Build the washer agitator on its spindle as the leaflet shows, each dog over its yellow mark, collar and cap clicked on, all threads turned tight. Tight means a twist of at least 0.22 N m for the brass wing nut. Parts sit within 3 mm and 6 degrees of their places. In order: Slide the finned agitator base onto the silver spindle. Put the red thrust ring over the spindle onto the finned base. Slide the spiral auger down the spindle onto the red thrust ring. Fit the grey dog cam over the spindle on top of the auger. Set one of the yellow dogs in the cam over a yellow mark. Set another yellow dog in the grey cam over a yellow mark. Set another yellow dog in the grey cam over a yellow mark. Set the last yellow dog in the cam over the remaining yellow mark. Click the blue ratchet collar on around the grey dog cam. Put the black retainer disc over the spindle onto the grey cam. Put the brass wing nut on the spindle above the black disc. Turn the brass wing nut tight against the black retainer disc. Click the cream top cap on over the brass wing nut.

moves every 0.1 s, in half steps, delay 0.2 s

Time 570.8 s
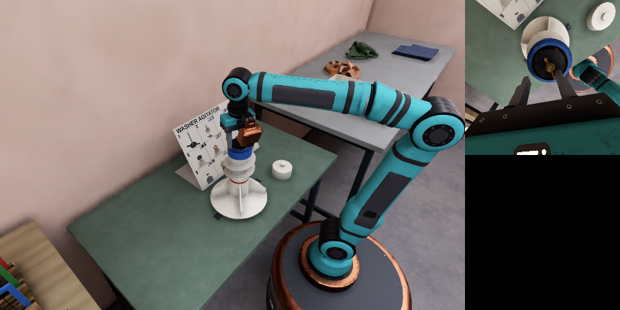C539 R500654453500600500590500544050

R457498528
R472498546
R490498554
R498500552
R500504542
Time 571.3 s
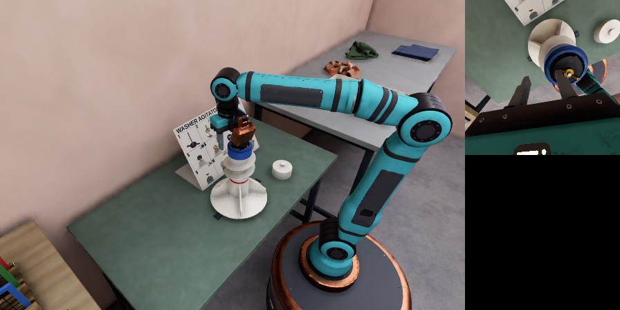C539 R492654454501600500582500557050

R512506535
R534504531
R554498513
R563496490502498501500
R552496475502478501500
